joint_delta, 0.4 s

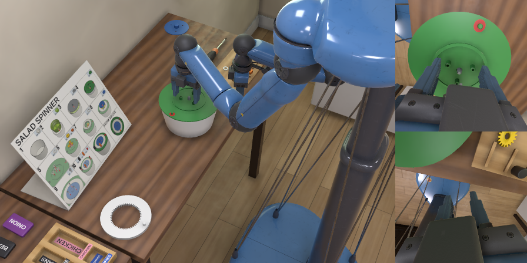R joints -19 -8 118 0 -109 -5, 360 -120 119, 0 0 -100, 40 -92 0, 33. L joints -25 20 88 0 -108 117, 508 12 152, 0 0 -100, 100 2 0, 72. Torso joints 832. Base. Camera -179 1187 1458, 32 -59 -74, -88 -48 0

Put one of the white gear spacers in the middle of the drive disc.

R611645325498531400500 L603451571500481498484 B500500500
